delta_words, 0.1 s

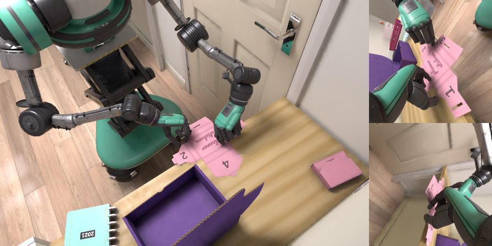R -75 785 447, 30 82 -49, 85 0 52, 6, tips 15 30 124, 16 59 125, 6 43 74, -10 40 66, -21 39 60. L 90 773 449, 26 92 -27, 86 -9 51, 29, tips 15 -17 124, 14 -80 125, 6 -44 74, -10 -41 66, -22 -39 59. Base. Camera 792, -7 83 55, 100 9 0

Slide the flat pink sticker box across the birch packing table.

R right 2 tipaway 0 open 4t500500500i498507501m500500500r500500499l500500500 L right 1 down 5 away 1 tipaway 1 open 1t500500500i501499501m500500500r500500500l500500500 B500500500
